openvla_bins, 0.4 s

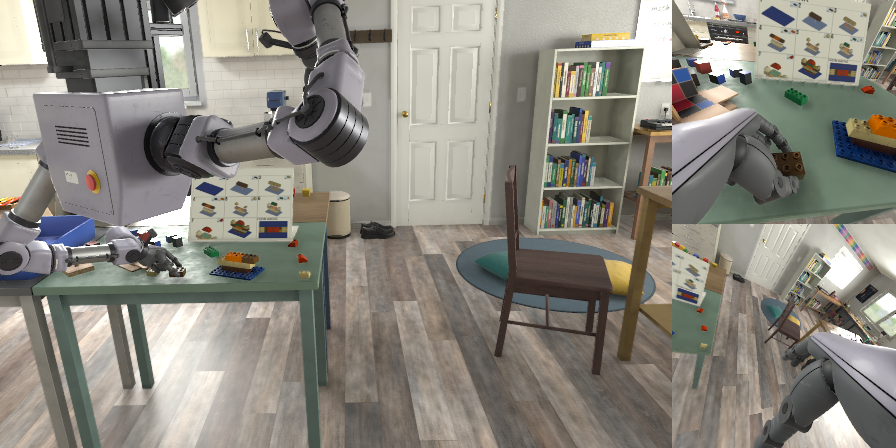R -24 -236 1051, 3 95 31, 59 -27 76, 96, tips 15 -12 123, 26 105 124, 5 106 125, -16 106 122, -40 102 103. L -525 157 1638, 66 71 26, 16 20 -97, 15, tips 14 -25 124, 22 -66 125, 5 -44 70, -11 -40 62, -27 -38 56. Base. Camera 668, -3 -95 -31

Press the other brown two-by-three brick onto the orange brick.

128 128 128 128 128 128 255 128 128 128 128 128 128 128 128 128 128 128 128 128 128 128 169 89 135 129 157 138 0 128 128 128 128 128 128 128 128 125 128 127 125 128 127 126 128 128 128
